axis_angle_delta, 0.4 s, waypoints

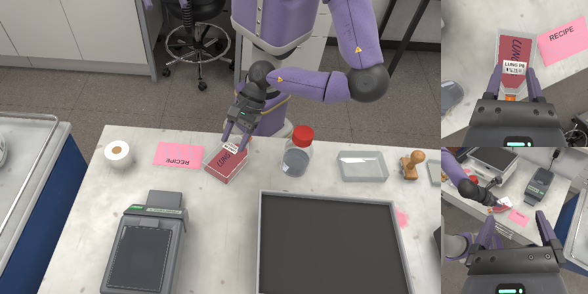R 290 -53 343, 28 85 -45, 96 -21 20, 68. L 278 168 70, 55 12 -83, 23 -97 1, 40. Camera 640 556 733, -39 -47 -79, -77 64 0

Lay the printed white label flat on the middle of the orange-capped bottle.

right position: 0.0 0.0 0.0
left position: 0.0 -0.1 -1.6; rotation: 0.68 0.74 -0.04 0.5; gripper: 3.7
